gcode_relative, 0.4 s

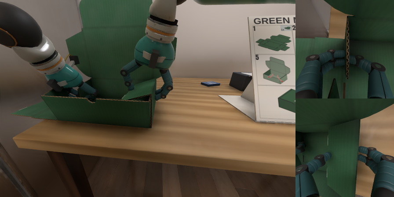R 483 63 61, 32 27 -91, 10 -96 -25, 63, tips 0 -41 139, 12 39 141, -12 39 142. L 506 281 12, 55 -1 -84, 0 -100 1, 0, tips 0 9 128, 12 -6 130, -12 -5 131. Base. Head 8 23. Camera 188 12 164, 91 13 -39, 14 -99 0

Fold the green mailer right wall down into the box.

T1 G91 G1 X0.2 Y0.0 Z0.5 A0.0 B0.0 C0.0 S48.3
T2 G91 G1 X0.4 Y0.6 Z2.3 A0.0 B-0.3 C0.3 S0.3
